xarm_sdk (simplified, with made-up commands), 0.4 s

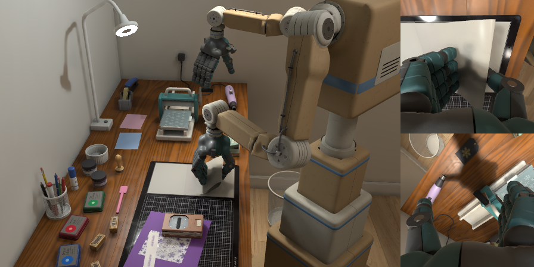R 643 32 232, 0 0 -100, 0 100 0, 156, tips 0 -96 181, 43 93 184, 14 93 184, -14 93 184, -43 93 184. L 288 366 43, 2 1 -100, -70 -71 -3, 42, tips 0 35 180, 43 -32 184, 14 -32 184, -14 -32 184, -43 -32 184. Camera -663 1232 1017, 65 -55 -53, -65 -76 0
right.set_servo_cartesian([642.9, 32.4, 231.6, -179.8, -0.2, 179.9])
right.set_gripper_position(850)
right.move_thumb(0.0, -95.8, 180.6)
right.move_index(42.7, 92.8, 183.7)
right.move_middle(14.2, 92.8, 183.7)
right.move_ring(-14.2, 92.8, 183.7)
right.move_little(-42.7, 92.8, 183.7)
left.set_servo_cartesian([287.9, 365.8, 42.8, -178.5, -0.5, -44.6])
left.set_gripper_position(226)
left.move_thumb(0.0, 35.3, 180.4)
left.move_index(42.7, -32.0, 183.6)
left.move_middle(14.2, -32.0, 183.6)
left.move_ring(-14.2, -32.0, 183.6)
left.move_little(-42.7, -32.0, 183.6)

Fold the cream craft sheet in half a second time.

right.set_servo_cartesian([642.7, 32.2, 231.7, -179.8, -0.2, 179.9])
left.set_servo_cartesian([292.1, 368.7, 37.2, -183.9, -0.4, -44.5])
left.set_gripper_position(155)
left.move_thumb(0.0, 24.2, 177.9)
left.move_index(42.7, -26.9, 182.5)
left.move_middle(14.2, -26.9, 182.5)
left.move_ring(-14.2, -26.9, 182.5)
left.move_little(-42.7, -26.9, 182.5)
